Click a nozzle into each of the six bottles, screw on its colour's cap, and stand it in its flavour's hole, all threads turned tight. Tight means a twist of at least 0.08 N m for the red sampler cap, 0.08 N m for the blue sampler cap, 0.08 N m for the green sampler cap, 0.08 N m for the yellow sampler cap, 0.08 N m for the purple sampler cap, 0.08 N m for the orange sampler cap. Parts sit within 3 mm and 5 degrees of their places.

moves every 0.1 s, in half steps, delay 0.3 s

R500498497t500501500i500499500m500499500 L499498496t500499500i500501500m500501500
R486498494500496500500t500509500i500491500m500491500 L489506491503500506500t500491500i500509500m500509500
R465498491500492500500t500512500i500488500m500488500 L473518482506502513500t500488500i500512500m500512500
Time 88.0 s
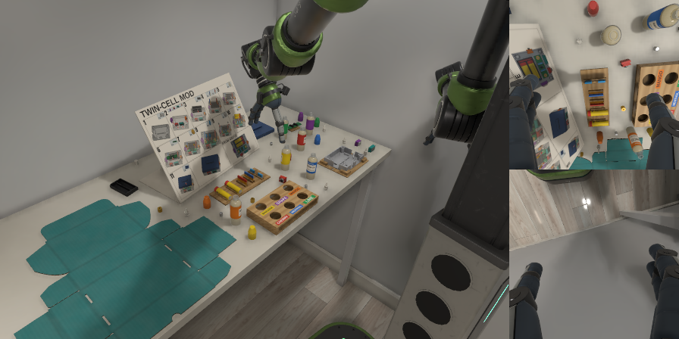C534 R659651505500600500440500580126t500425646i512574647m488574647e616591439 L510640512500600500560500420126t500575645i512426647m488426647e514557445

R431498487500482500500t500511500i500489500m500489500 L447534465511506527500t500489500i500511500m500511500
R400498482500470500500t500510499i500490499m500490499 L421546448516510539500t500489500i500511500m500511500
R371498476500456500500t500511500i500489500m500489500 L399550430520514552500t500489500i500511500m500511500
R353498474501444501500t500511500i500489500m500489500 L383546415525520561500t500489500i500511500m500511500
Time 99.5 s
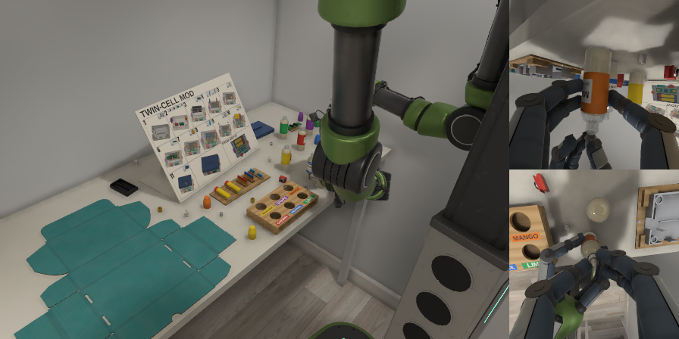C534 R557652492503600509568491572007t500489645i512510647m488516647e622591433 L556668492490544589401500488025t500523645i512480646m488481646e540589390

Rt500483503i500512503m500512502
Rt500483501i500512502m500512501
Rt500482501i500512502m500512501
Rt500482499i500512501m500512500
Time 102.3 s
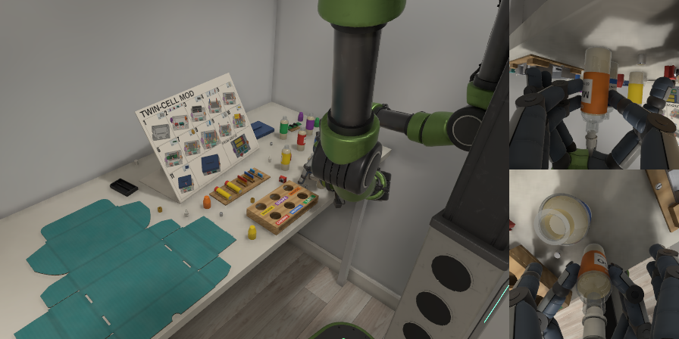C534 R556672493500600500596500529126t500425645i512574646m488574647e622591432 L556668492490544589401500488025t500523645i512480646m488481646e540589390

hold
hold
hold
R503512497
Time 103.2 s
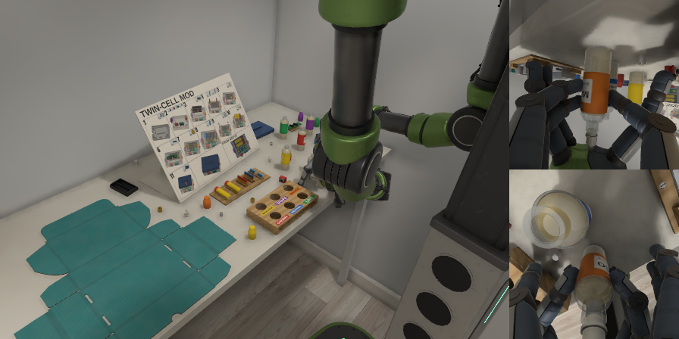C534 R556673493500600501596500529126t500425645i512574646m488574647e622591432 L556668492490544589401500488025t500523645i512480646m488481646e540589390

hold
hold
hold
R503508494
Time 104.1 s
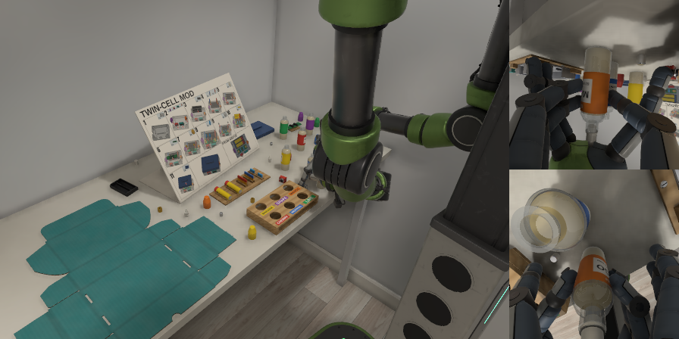C534 R556674492500600501596500529126t500425645i512574646m488574647e622591432 L556668491490544589401500488025t500523645i512480647m488481647e540589390

R500380494 L500410497
R500386497 L500402497
R500416497 L497426497
R501450499 L499454499
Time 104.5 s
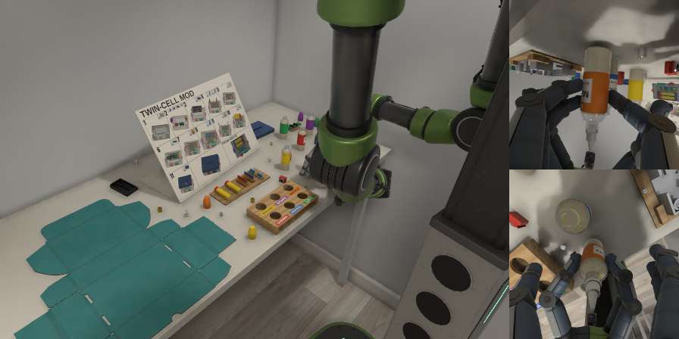C534 R556661493500600500596500529126t500425645i512574646m488574647e624591429 L556664492489544589401500488025t500523645i512480647m488481647e538590387

hold
hold
hold
hold
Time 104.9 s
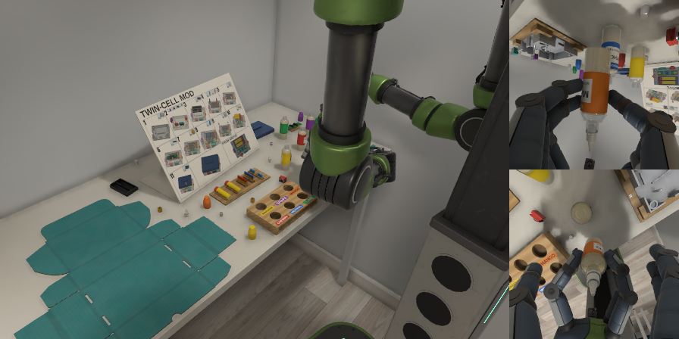C534 R556646492500600501596500529126t500425645i512574646m488574647e625590428 L556652491490544589401500488025t500523645i512480647m488481647e533591381

hold
hold
L502500496
Lt500486496m500513495
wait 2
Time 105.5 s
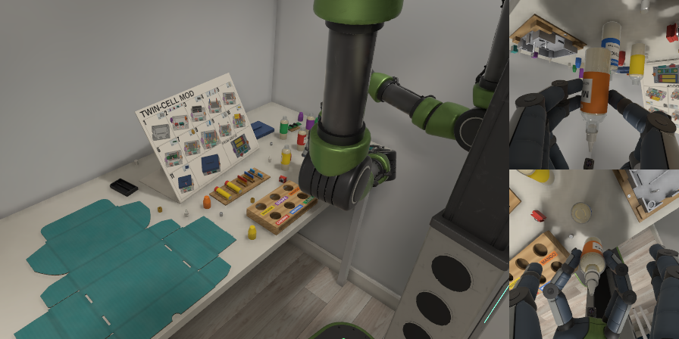C534 R556646492500600500596500529126t500425645i512574646m488574647e625590428 L556651492490544589401500488025t500523645i512480647m488481647e533591381

L500498497
B502506502
B505517507
B509531512
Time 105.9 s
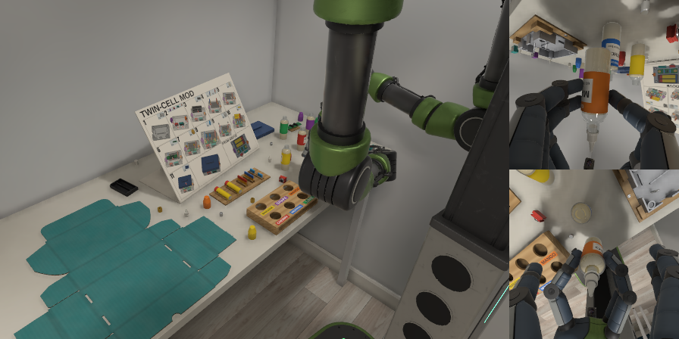C534 R556646493500600500596500529126t500425645i512574646m488574647e625590428 L556652491490544589401500488025t500523645i512480647m488482646e533591381

B513542516
B516552520
B517559523
B518564525
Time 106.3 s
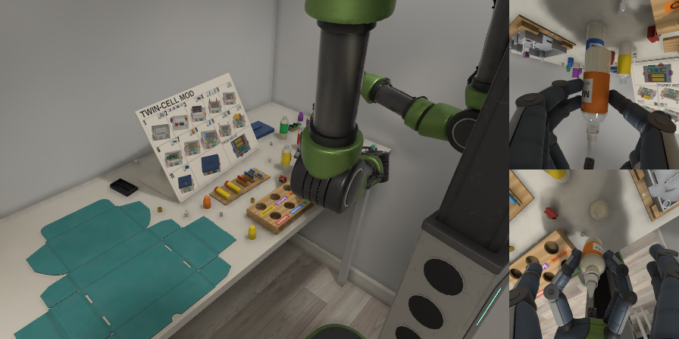C534 R547646489500600500595500531126t500425645i512574646m488574647e618590427 L547651488487544589401500486025t500523645i512480647m488482646e527591377

B519564525
B518562524
B517558523
B515552520
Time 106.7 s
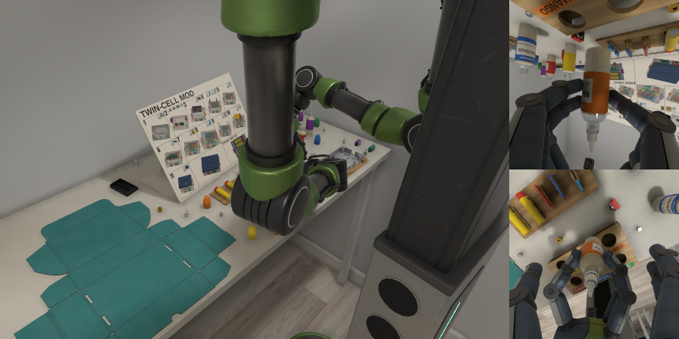C534 R515646477500600500593499537126t500425645i512574646m488574647e593590420 L515652475482544588402500479025t500523645i512480647m488482646e505591365

B513543517
B509532512
B506519508
hold
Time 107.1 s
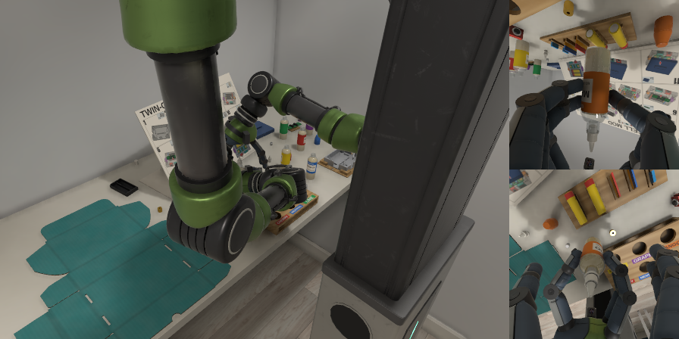C534 R487646463501600501590499543126t500425645i512574646m488574647e567590412 L487651462476544587404500473025t500523645i512480647m488482646e483591351

hold
hold
hold
hold
